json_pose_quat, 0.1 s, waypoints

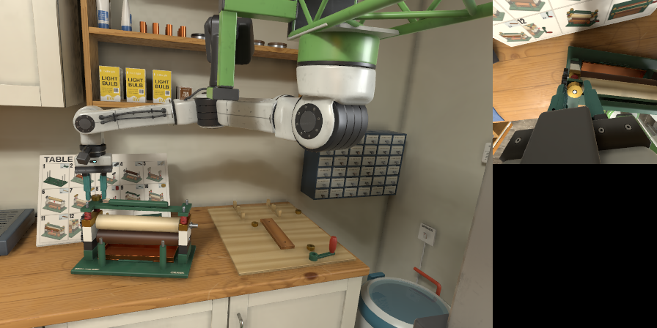R 741 507 1093, 0 0 -100, 11 -99 0, 31. Base. Camera -210 300 1423, 94 -25 -23, -24 -97 6
{"arm": {"position": [0.741, 0.507, 1.093], "rotation": [0.002, 0.999, 0.054, 0.001], "gripper": 0.031}, "base": [0.000, 0.000, 0.000]}

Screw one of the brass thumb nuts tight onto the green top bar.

{"arm": {"position": [0.741, 0.507, 1.092], "rotation": [0.000, 0.964, 0.265, -0.003], "gripper": 0.017}}
